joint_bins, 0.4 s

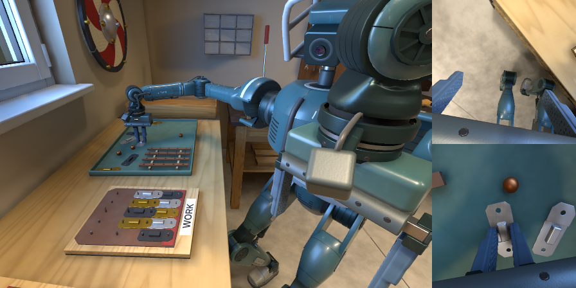R joints 74 87 -74 81 -91 90 -62, 382 -587 24, 0 0 -100, 83 -55 0, 19. L joints 143 47 -120 99 -55 97 -135, 415 243 250, 0 0 -100, 0 -100 0, 110. Torso joints 242. Base. Camera 613 307 455, -52 -72 -46, -82 58 2

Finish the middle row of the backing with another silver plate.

127 128 128 128 128 127 128 0 128 128 128 128 128 128 128 255 128 128 128 128
